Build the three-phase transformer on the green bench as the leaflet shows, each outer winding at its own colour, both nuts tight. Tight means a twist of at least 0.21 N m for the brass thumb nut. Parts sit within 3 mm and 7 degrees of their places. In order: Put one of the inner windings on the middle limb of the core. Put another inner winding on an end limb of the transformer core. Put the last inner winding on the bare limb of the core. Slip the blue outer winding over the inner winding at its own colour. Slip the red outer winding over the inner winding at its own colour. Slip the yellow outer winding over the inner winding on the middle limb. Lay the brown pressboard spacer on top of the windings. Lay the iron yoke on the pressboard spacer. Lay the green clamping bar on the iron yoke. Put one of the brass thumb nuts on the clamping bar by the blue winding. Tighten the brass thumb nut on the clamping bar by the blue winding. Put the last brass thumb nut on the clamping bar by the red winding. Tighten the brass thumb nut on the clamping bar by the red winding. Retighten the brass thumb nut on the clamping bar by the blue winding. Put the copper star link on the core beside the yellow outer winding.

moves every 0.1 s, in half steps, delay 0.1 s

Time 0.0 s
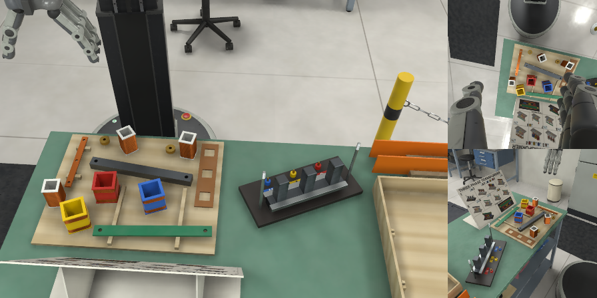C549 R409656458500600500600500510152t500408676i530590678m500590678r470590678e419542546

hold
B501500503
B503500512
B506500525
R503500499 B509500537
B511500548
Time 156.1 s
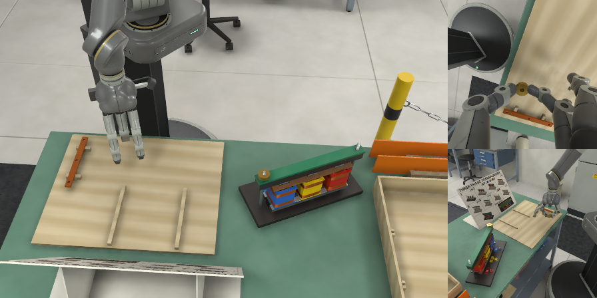C549 R438729469499600500530500405019t500477674i530595676m500520677r470597675e453582527

R601474480501448498500
R600476479501446498500
R598478478500446500500
R597478480500444500500
R593478482501444498500
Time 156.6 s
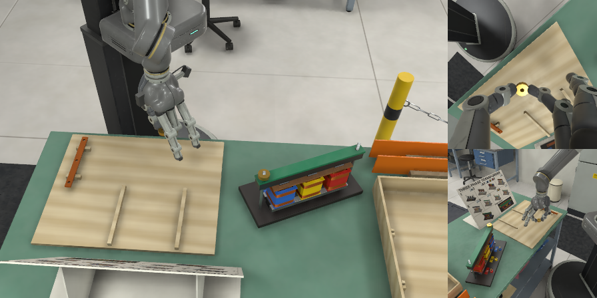C549 R466723463499600500573501432019t500477674i530594676m500520677r470596676e457582531

R590478480501444498500
R587478481501444498500
R586478483499444497500
R584480482499446497500
R584480482500446500500
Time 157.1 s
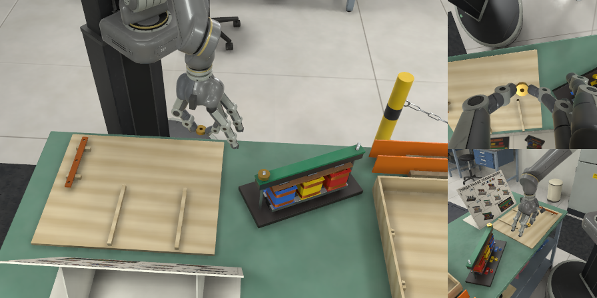C549 R491717458500600500598500480019t500477674i530594676m500520677r470596676e463583529

R584480482500444500500
R586480483501444498500
R583480483501446498500
R584480482498446499500
R587478481498444499500
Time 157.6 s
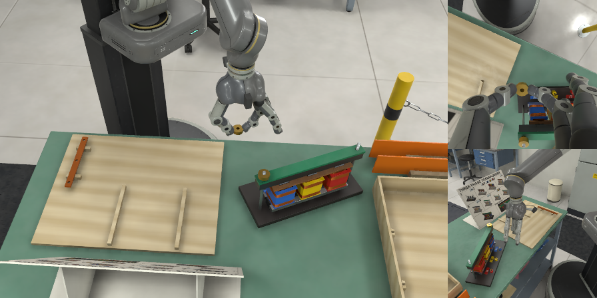C549 R515711453499600500594501533019t500477674i530594676m500520677r470596676e470587523

R587478481500444500500
R587480481500446500500e536524475
R592478481499446497500e539526475
R596476482499444497500
R597476480500444500500
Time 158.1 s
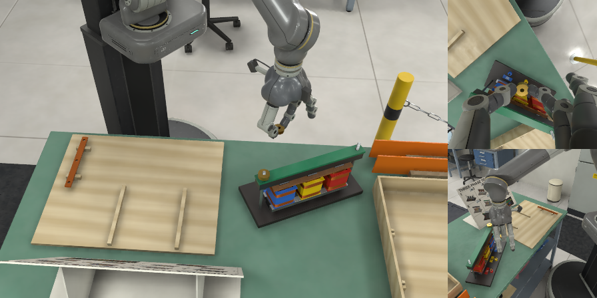C549 R540705448500600500564500577019t500477674i530594676m500520677r470595676e479593516

R600478479500446500500
R603478479498448499500
R603478479499452497500
R601482478499456497500
R594488478498464499500
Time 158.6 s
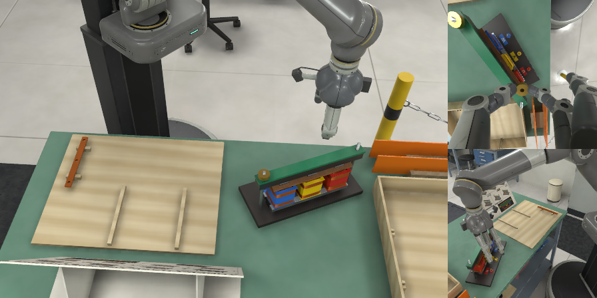C549 R568698442500600500519500598019t500477674i530594676m500520677r470595676e493606506

R583496483498474499500
R561512488498486499500
R539524491
R519524495
R505518496
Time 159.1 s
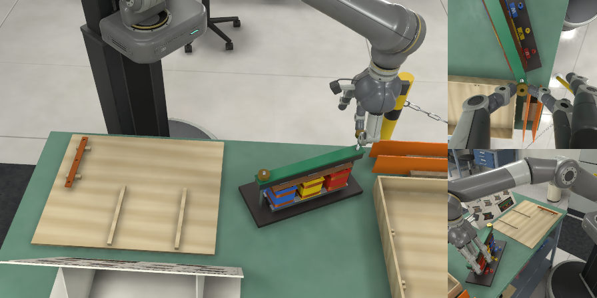C549 R585701439499600500502500600019t500477674i530594677m500520677r470595676e508626500

R498510499
hold
hold
hold
R500502500
R498506499
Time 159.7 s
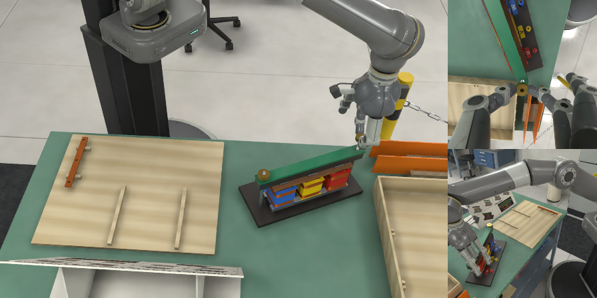C549 R585703439500600499502501600019t500477674i530594677m500520677r470595676e508626500

R497508501
R497508501
R500508500
R500508500
R500506500
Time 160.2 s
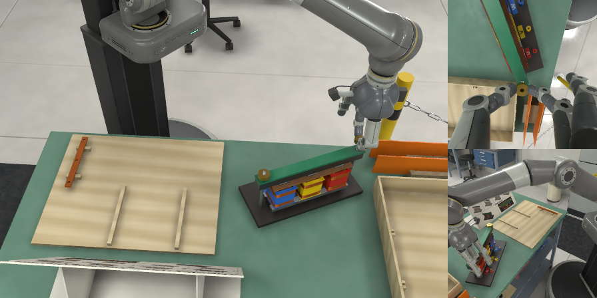C549 R585705439500600499502501600019t500477674i530594677m500520677r470595676e507626500

R500504500
hold
hold
hold
R498506499
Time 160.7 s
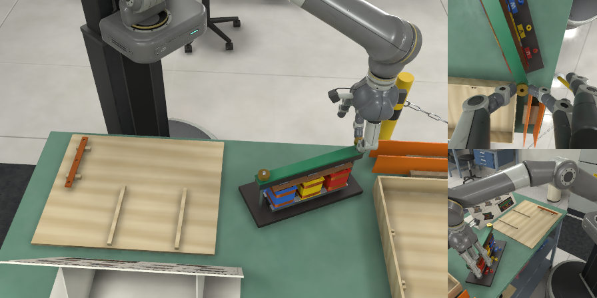C549 R585706439500600499502501600019t500477674i530594677m500520677r470595676e507626500

R498512499
R500514500
R500512500500504500500
R500508500500532500500
R500502500500566500500
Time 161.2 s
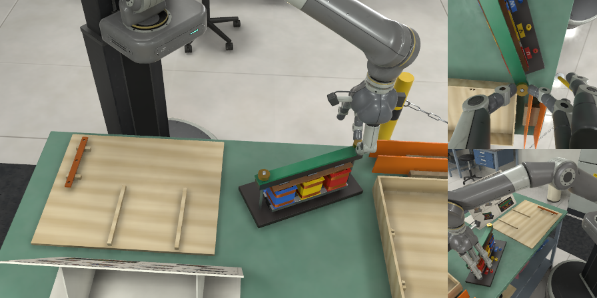C549 R585709439500600500507500600019t500477674i530594677m500520677r470595676e508627499

R500502500500586500500
R500502500500596500500
R500502500500600500500
R500502500500600500500
R500502500500600500500
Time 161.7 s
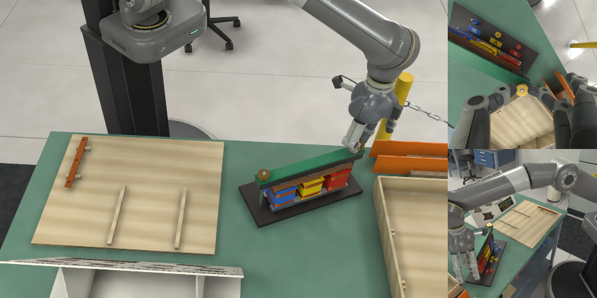C549 R585709439500600500575500567019t500477674i530594677m500520677r470595676e510627502

R498502499500600500500
R498502499500600500500
R498502499499600502500
R500502500499600502500
R500502500500600500500
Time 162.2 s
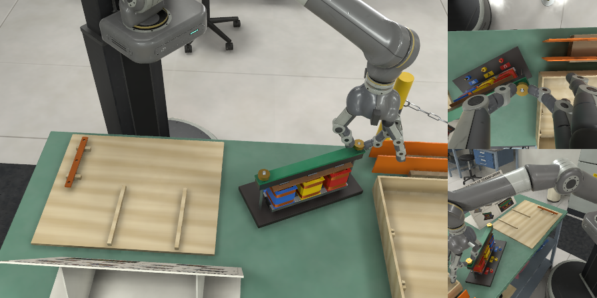C549 R585709439500600500594500467019t500477674i530594677m500520677r470595676e513627506

R498502499500600500500
R498502499500600500500
R500502500500600500500
R499502502500602500500
R499502502500604500500
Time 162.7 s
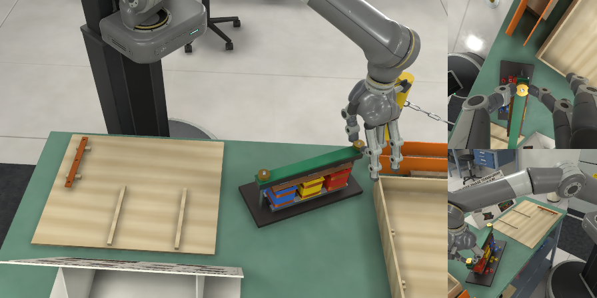C549 R585709439500600499536499407019t500477674i530594677m500520677r470595676e516628508

R499502502501604498500e520510517
R500502500503604499500
R499502502502606501500
R501502503500606500500
R501502503500604500500
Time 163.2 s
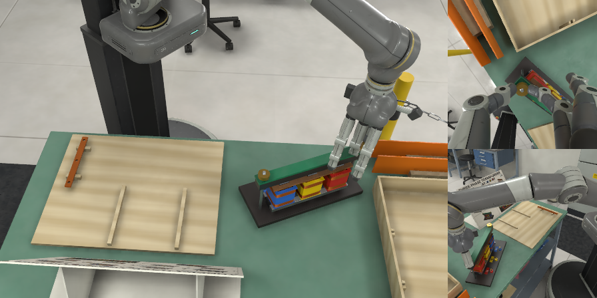C549 R585709439500600500432500427019t500477674i530594677m500520677r470595676e521631513

R501502503500604500500
R502502501500604500500
R502502504501604498500
R503502502501606498500
R503502502500600500500t500512496m500480492
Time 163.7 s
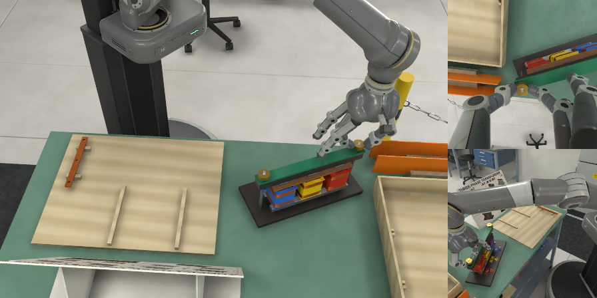C549 R585709439500600500402500519019t500477674i530594677m500520677r470595676e524634516

R503502502500588500500t500501500m500498500
R503502502500566500500t500499500m500501500
R503502502500532500500t500497500m500502500
Rt500497500m500503500
Rt500494500i500507497m500505500r500507497
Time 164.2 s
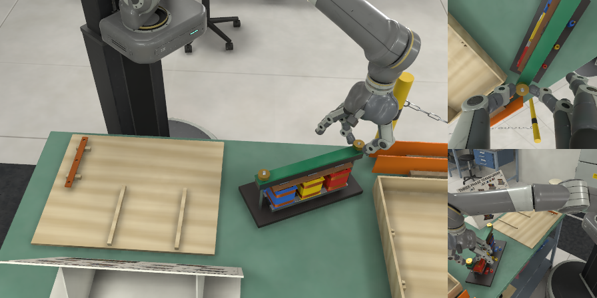C549 R585709439500600500430500571024t500475675i530594677m500523678r470595676e526637518

R498498499i500517491m500506500r500517491
Ri500517491r500517490
R498500499500484500500t500498501i500516490r500512492
R500500500500454500500t500498501i500514490r500512490
R500500500500424500500i500510492r500513490
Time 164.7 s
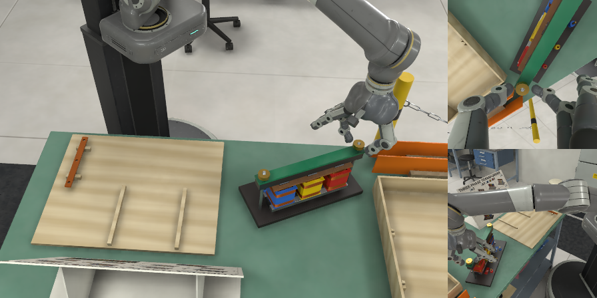C549 R585709439500600500423500564037t500469675i530614666m500529678r470612668e525636517

R500498500501406498500i500508493
R498500499500398500500r500508493
R498498499500396500500r500503497
R502500501500396500500
R500500500500396500500
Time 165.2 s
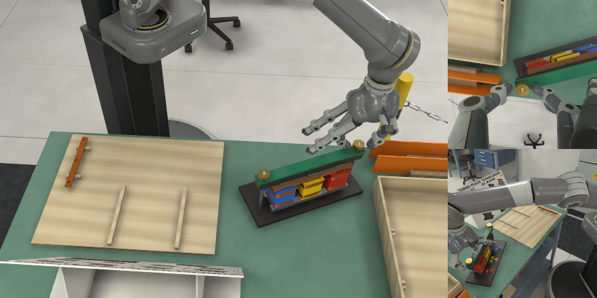C549 R585709439500600500403500476038t500468676i530624657m500530678r470624657e522632514

R500498500500396500500
R500498500500396500500
R500500500500396500500
R498500499500396500500
R500498500501396498500
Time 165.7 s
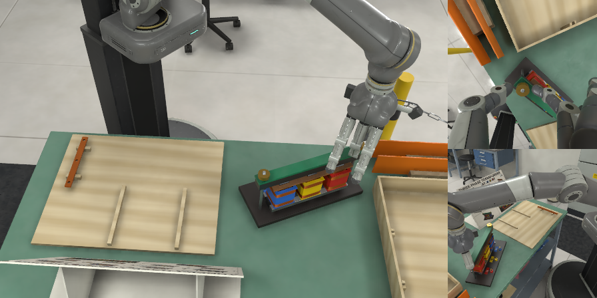C549 R585709439500600499469499405038t500468676i530624657m500530678r470624657e518629510

R500498500502396501500
R500500500500396500500
R499500502500396500500
R497498501500396500500
R500500500500396500500
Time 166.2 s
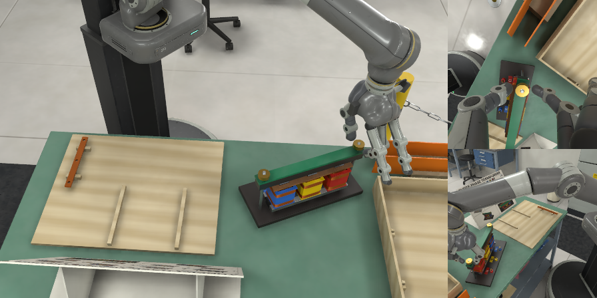C549 R585709439500600500556500417038t500468676i530624657m500530678r470624657e515628507

R500500500500398500500e495498492
R500500500500400500500
R500500500500402500500
R498500499500402500500
R500498500500400500500
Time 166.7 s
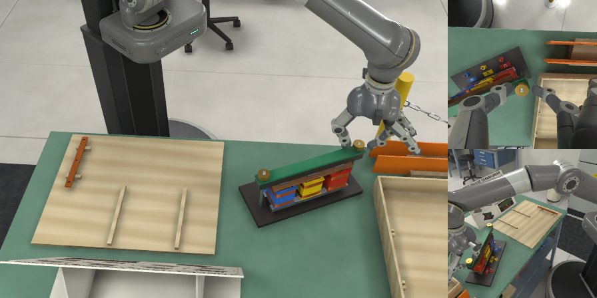C549 R585709439500600500600500501038t500468676i530624657m500530678r470624657e512627504

R500500500500402500500
R500500500500402500500
R500500500500402500500
R500500500500402500500t500504500m500497501
R500500500500400500500t500511500m500489501
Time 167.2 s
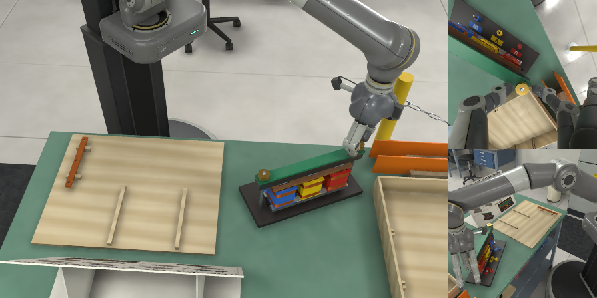C549 R585709439500600500556500583038t500468676i530624657m500530678r470624657e509627501

R498500499500404500500t500511500m500489500
R500500500500428500500t500506498i500499501m500491497r500499501
R500500500500454500500t500513495i500493505m500481492r500494505
R502500501500468500500t500521491i500493506m500469485r500493506
R500498500500470500500t500523490i500492506m500467484r500492506
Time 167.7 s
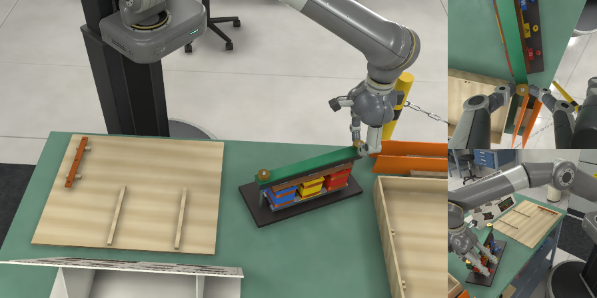C549 R585709439500600500484500599021t500476675i530622659m500521677r470623658e507628498

R500498500500470500500t500523490i500492506m500466483r500492506e488504485
R500496500500482500500t500523490i500492506r500492506
Ri500492505r500492505
Ri500492505r500492505
Ri500492505r500492505
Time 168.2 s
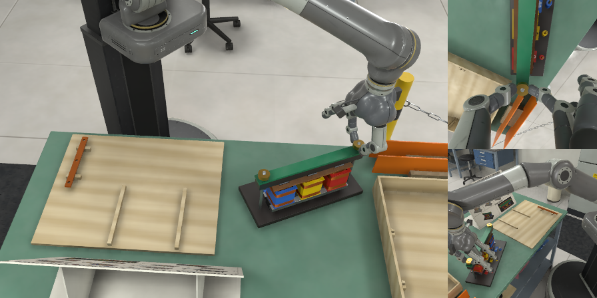C549 R585709439500600500465500593019t500478675i530609669m500520677r470609669e506628496

Rt500523490i500492505r500492505
Ri500492504r500492504
Ri500494503r500493503
R501494503e493498496
Ri500496502r500496502
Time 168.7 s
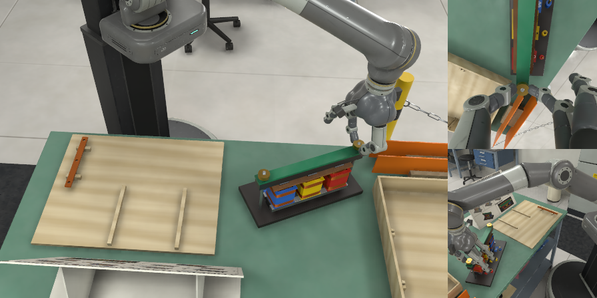C549 R585709439500600500465500594019t500478675i530598675m500520677r470598675e506628496

hold
hold
R500494500500532500500
R501494503500568500500
R501494503498586499500
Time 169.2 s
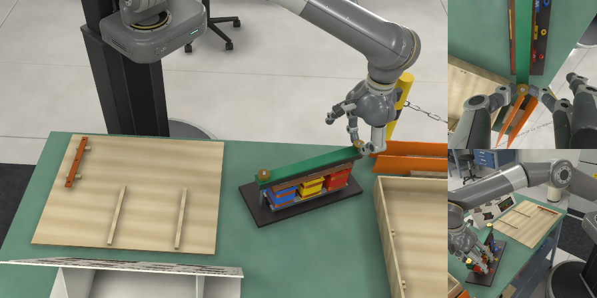C549 R585709439500600501474499597019t500478675i530595676m500520677r470594676e505628495

R501494503498596499500
R501494503500600500500
R501494503500600500500
R501494503500600500500
R501494503500598500500
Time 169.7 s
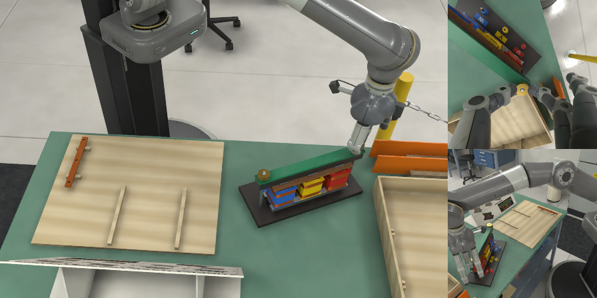C549 R585709439500600500561500580019t500478675i530595677m500520677r470594677e507627498

R501494503500598500500
R502494504500600500500
R502494504500600500500
R501494503500600500500
R502494504500600500500
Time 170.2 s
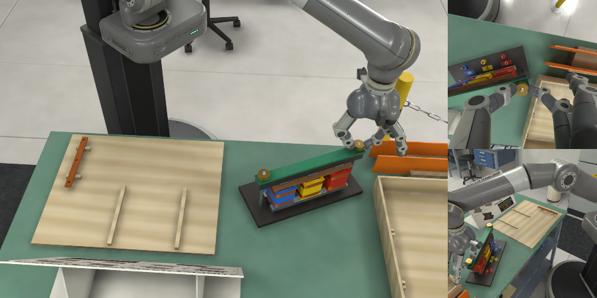C549 R585709439500600500600500496019t500477675i530595677m500520677r470594677e510627502

R502494504500600500500
R502494504500598500500
R502494504500598500500
R502494504500600500500
R502494504500602500500
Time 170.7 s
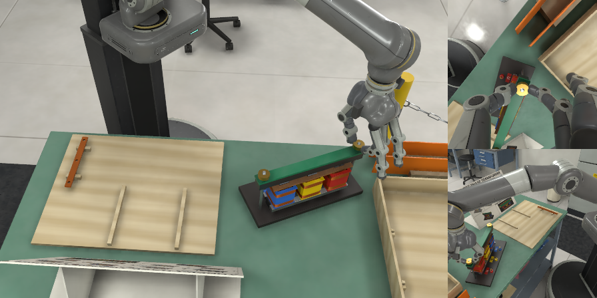C549 R585709439500600500554500416019t500478675i530595677m500520677r470594677e513627505

R502494504500604500500
R502494501500604500500
R502494501500604500500
R502494501498604499500
R502496501498604499500
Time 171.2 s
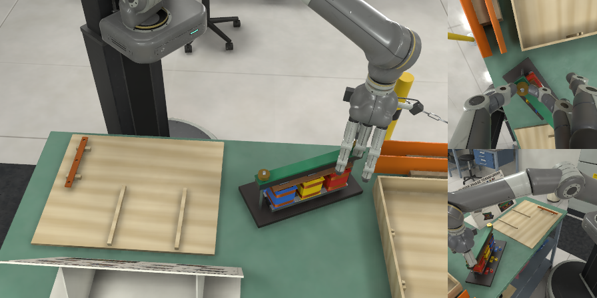C549 R585709439499600500458500409019t500478675i530595677m500520677r470594677e516629508

R502494501500604500500
R502494501501604498500
R502496501500604500500
R502494501500604500500
R502494501500606500500
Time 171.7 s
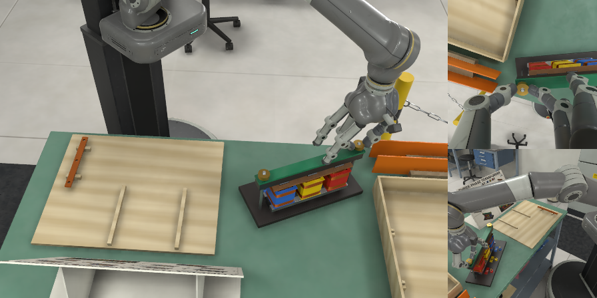C549 R585709439500600500401500487019t500478675i530595677m500520677r470594677e520630512

R500496500498600499500t500514495m500479492
R500496500498590499500t500502499m500496499
R500496500500570500500t500499500m500501500
R499496502500536500500t500497500m500502500
R499498502t500497499m500502499
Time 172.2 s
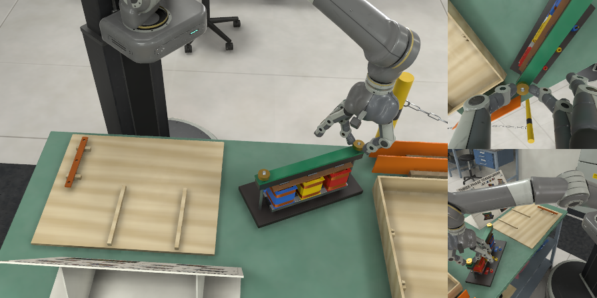C549 R585709439500600500427500568023t500477675i530595677m500523678r470594677e523632515

Rt500494500i500505497m500505500r500506497
Rt500493500i500517491m500506500r500517491
Ri500520488r500520489
Ri500516490r500519488
R498502499i500514489r500514490
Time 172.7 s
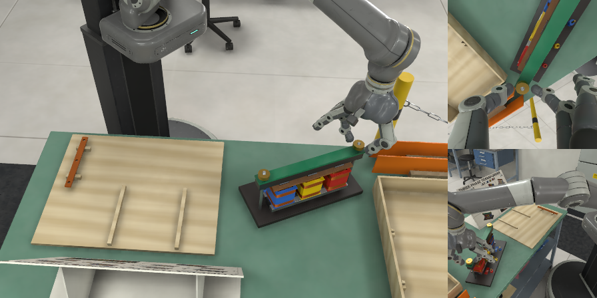C549 R585709439500600500430500571037t500469675i530611667m500529678r470612667e523632515

R498504499i500511492r500510492
Rr500506495
Ri500504497r500503497
hold
hold
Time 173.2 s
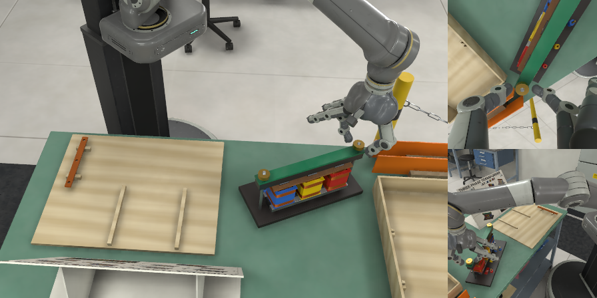C549 R585709439500600500430500571038t500468675i530625657m500530678r470622659e523632515

R498500499500478500500r500504497
R498500499500446500500
R500500500500420500500r500503497
R500498500500404500500r500501499
R500498500500398500500
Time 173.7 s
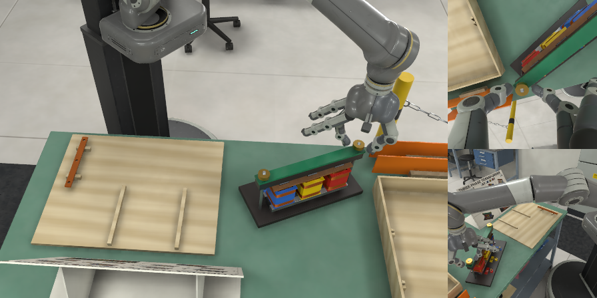C549 R585709439500600500402500522038t500468675i530625657m500530678r470625657e521631513

R500500500500396500500
R500500500500396500500
R500498500500396500500
R500498500500396500500
R500500500500396500500
